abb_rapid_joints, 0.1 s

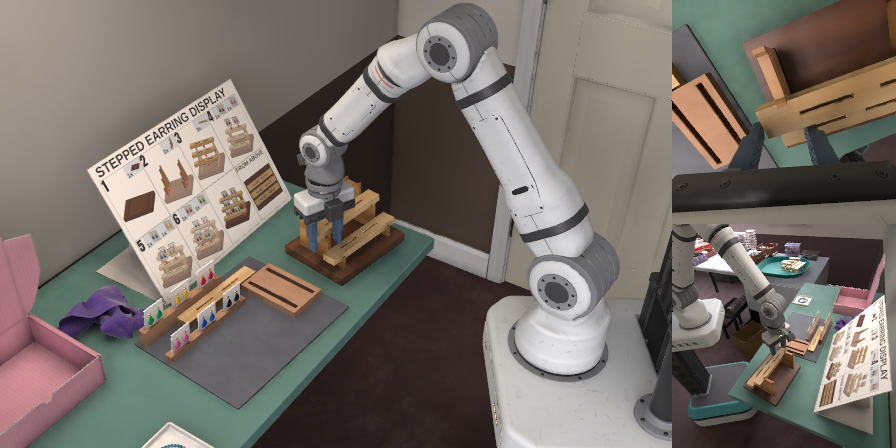R joints 35 31 111 0 38 20, 466 -287 80, 0 0 -100, -83 -56 0, 44. Torso joints 482. Base. Camera 387 1021 1111, 4 -80 -60, -100 -4 -1
MoveAbsJ [35.2,31.5,110.9,0.0,37.6,20.4], vmax, fine, tool0;
g_MoveTo 44.0;
Set_torso [481.7];
Set_base [0.0,0.0,0.0];

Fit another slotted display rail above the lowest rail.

g_MoveTo 35.0;
Set_base [-0.2,0.0,0.0];
